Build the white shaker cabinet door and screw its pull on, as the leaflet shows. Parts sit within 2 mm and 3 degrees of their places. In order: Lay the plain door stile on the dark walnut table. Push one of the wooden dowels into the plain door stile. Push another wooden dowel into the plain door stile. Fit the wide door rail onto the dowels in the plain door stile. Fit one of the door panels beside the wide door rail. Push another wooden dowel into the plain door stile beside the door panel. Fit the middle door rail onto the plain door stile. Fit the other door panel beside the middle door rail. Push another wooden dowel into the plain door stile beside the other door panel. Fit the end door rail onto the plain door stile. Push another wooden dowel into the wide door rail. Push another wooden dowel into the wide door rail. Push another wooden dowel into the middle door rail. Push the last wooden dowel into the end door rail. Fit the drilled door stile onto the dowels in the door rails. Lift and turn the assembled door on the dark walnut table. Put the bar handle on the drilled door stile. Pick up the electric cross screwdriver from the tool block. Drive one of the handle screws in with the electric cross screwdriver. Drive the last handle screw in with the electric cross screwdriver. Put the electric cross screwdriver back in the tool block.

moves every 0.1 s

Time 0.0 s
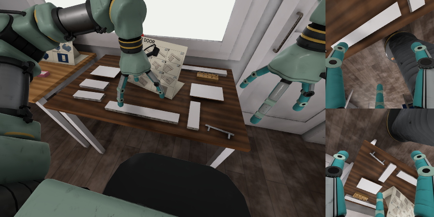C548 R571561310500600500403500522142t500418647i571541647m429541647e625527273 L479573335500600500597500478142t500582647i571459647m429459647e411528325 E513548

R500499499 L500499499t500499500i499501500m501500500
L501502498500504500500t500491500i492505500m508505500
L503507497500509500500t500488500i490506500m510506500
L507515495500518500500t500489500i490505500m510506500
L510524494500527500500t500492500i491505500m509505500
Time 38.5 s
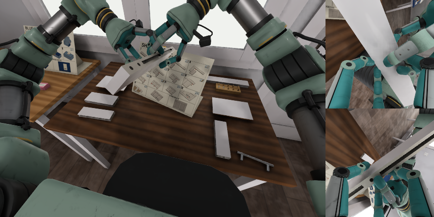C548 R494543340431567472431427495045t500467647i521519644m473512646e574538309 L488549340570560461568427509043t500555646i515489643m490488644e400545322 E513548

R502500498496510497500i527507504m500504501
R502499498496510497500i519501502m501502501
R502499499496509497500t500501500i512496501
R501499499497509497500i505494501
R501500499497509497500i500493501
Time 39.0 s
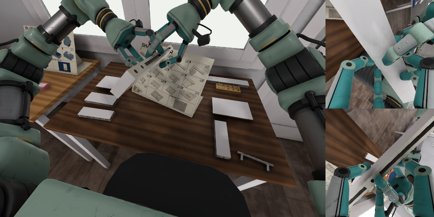C548 R494543340431569478429430508057t500469647i543521648m473515647e576539309 L488549341570560462567427510044t500555646i515489643m489488644e399545322 E513548

R501500498497509497500i495493501 Li499519495
R501500499497510497500i492493500
R502500499497510498500i491493499
R502500499497510498500i490493498
R502500499497510498500i490494498
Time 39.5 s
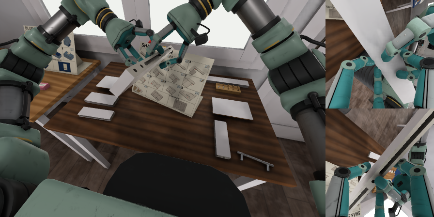C548 R494543341431570484428434521050t500469647i534515648m473515647e578539308 L488549341570560462568427510044t500555646i515489643m490488644e399545322 E513548

R501500499497509498500i491495498
R501500499497509498500i492497498
R501500499497509498500i493498498
R502499499497508499500i494499499
R502499499498506499500
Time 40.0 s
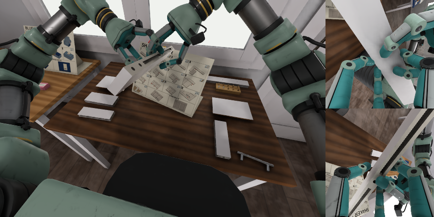C548 R495544341431571489430437533043t500469647i524513646m473515647e579540308 L488549341570560461567427510044t500555646i515489644m490488644e399545322 E513548

R501499498i498500500
hold
Ri501501500
Ri502501501
Ri503502501
R501498498501501500500
R502497498501503499500i502501500
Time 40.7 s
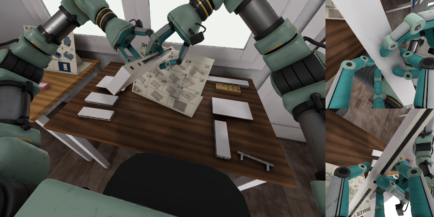C548 R494544341431572490430437534045t500469647i526515647m473515647e579540308 L488549341570560461567427510044t500555646i515489644m490488644e399545322 E513548

R502496498502504499500
R502496498502505499500 Li500518495m503523492
hold
hold
hold
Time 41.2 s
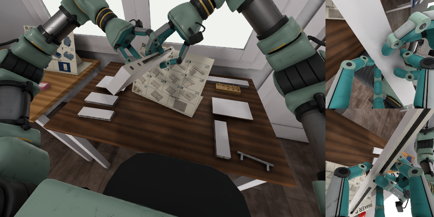C548 R495543341431573495431437536046t500469647i527515646m473515647e581540308 L488549341570560461567427510044t500555646i515489644m490488644e399545322 E513548

hold
Rt500505500i497498500m504498500
Rt500506500i496498500m505497500
Rt500506500i496498500m505497500
Rt500506500i496498500m505497500
Rt500506500i496497500m505497500
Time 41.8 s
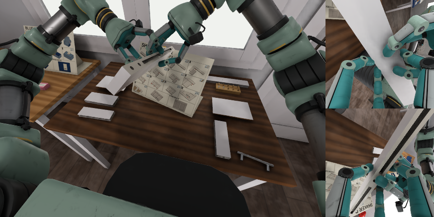C548 R495543341431573495431437537034t500476647i523513646m479512647e581540308 L488549341570560461567427510044t500555646i515489644m490488644e399545322 E513548

Rt500506500i496497500m505497500
Rt500501499i496497500m505497499
Ri496497500m500500499
R501498498i495497500
Ri495497500
Ri494496499
Ri494496499
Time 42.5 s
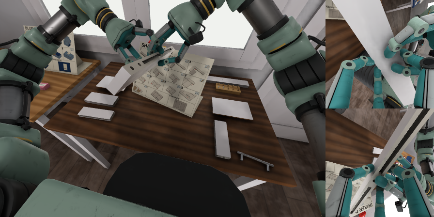C548 R495543341431573495431437537026t500478647i516510648m481511646e581540308 L488549341570560461567427510044t500555646i516489644m490488644e399545322 E513548

Ri494495499
Ri494495499
Rt500501500i493495498
Ri493494498
Rt500501500i493494498
Ri493494498
Ri493493498
Rt500507497i491492494m506496497
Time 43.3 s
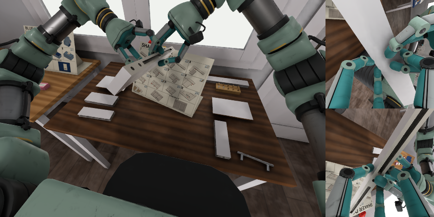C548 R495543341431573495431437537023t500477647i510509649m481511646e581540308 L488549341570560461568427510044t500555646i516489644m490488644e400545322 E513548

Rt500516493i481486485m517490491
Rt500523488i472481476m525485484
Rt500524487i474480476m522486485
Rt500524487i479480480m516487488
Rt500524487i480479481m515487489 Li498518494m501523492
Ri481479481m515486489
Ri481478481
hold
hold
Ri482477481m514485489
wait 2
Lt500484499i497507498m501511497
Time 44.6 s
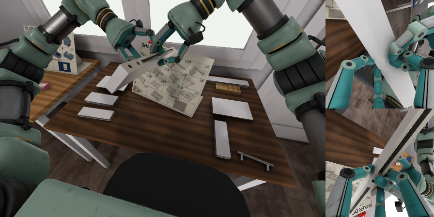C548 R495543341431573495431437536011t500479646i502508645m491508643e581540308 L488549341570560461568427510044t500556646i516490644m490488644e400545322 E513548

Ri483477482m513485489 Lt500499500i499500500m501500500
Lt500501500i501499500m499499500
Lt500503500i503499500m497499500
Ri484477483m513485490 Lt500503500i504499500m495499500
Lt500507500i513495501m486495501
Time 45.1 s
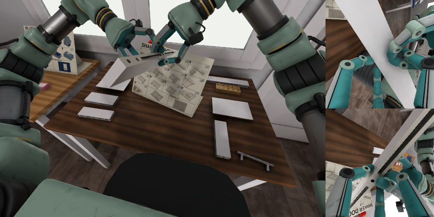C548 R495543341431573495431437537011t500478646i501507645m490506643e581540308 L488549341570560461567427510050t500559646i519487644m488486644e399545322 E513548

Ri486477484m513487490 Lt500513500i532484501m466485501
Lt500513501i532483502m462483502
Lt500508500i522488500m472488501
Rt500527486i488477484m512487490 Lt500501500i509495500
Lt500495500m496499500
